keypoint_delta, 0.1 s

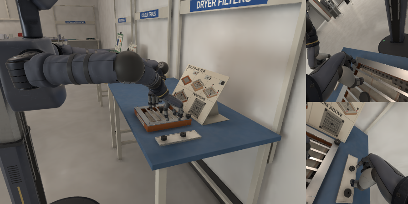R 101 423 889, 0 100 0, 99 0 11, 26, tips 15 18 124, 15 75 125, 7 43 74, -10 40 66, -21 39 59. L 2 424 1042, -1 100 0, 34 0 94, 26, tips 15 -18 125, 15 -76 125, 7 -44 74, -10 -40 66, -22 -40 59. Base. Camera 1388, 0 36 93, 100 0 0

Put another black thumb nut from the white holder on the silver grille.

R513501488500500487501500517t500500500i500500500m500500500r500500500l500500500 L505500476493500502512500498t500500500i500500500m500500500r500500500l500500500 B500500500
